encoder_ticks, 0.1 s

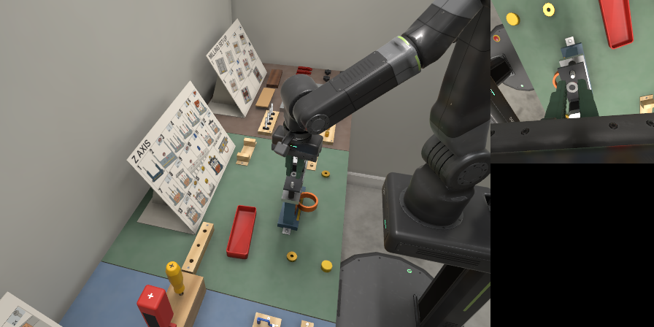R joints -26 22 100 -2 59 -53, 442 106 223, 0 -3 -100, 98 -18 0, 15. Torso joints 481. Base. Camera 388 728 811, 21 -71 -67, -96 -27 -2
1754,2298,3189,2027,2717,1444,15,481,0,0,2048

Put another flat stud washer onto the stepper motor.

1753,2317,3203,2029,2681,1445,0,481,0,0,2048
